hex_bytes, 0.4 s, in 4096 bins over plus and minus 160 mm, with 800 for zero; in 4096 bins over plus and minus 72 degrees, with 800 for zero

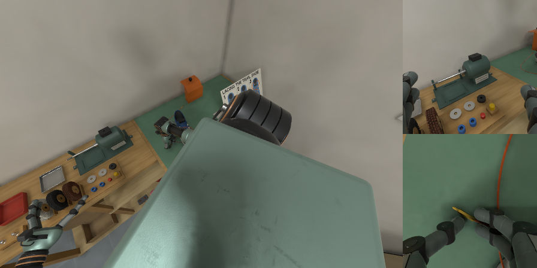R -213 833 446, 0 100 0, 32 0 95, 12, tips 0 -15 145, 12 14 146, -12 14 146. L -536 574 59, -20 19 96, 97 20 16, 126, tips 0 75 145, 12 -74 147, -12 -74 147. Base. Head -62 57. Camera 1649, 0 84 54, 100 0 0

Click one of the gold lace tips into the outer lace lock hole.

800800800800800800F568008377FC8007D27FC8007C57FC800800800800800800000800800800800800800800800800800800800800800
